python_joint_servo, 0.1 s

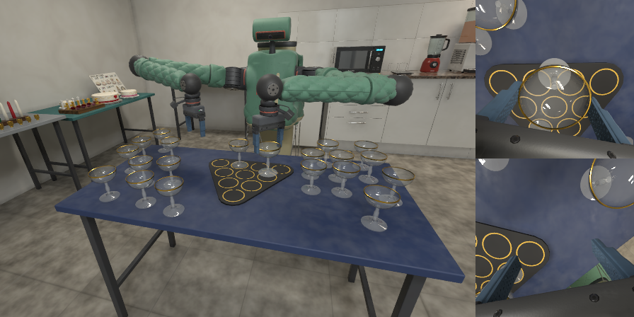R joints 111 57 -109 123 -82 83 -85, 644 -249 881, 0 0 -100, -53 -85 0, 102. L joints 92 37 -86 101 -88 95 -70, 785 108 890, 1 0 -100, 72 -69 0, 90. Torso joints 497. Base. Camera 1589 240 1220, -87 -27 -42, -28 96 -3
right.servo_j([1.936, 0.992, -1.902, 2.143, -1.429, 1.441, -1.475])
right.gripper.move(0.102)
left.servo_j([1.602, 0.649, -1.500, 1.767, -1.544, 1.650, -1.217])
left.gripper.move(0.090)
torso.move(0.497)
base.move(0.000, 0.000, 0.000)

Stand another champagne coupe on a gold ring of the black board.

right.servo_j([1.945, 1.079, -1.922, 2.132, -1.448, 1.460, -1.568])
left.servo_j([1.608, 0.603, -1.507, 1.806, -1.533, 1.638, -0.974])
left.gripper.move(0.087)
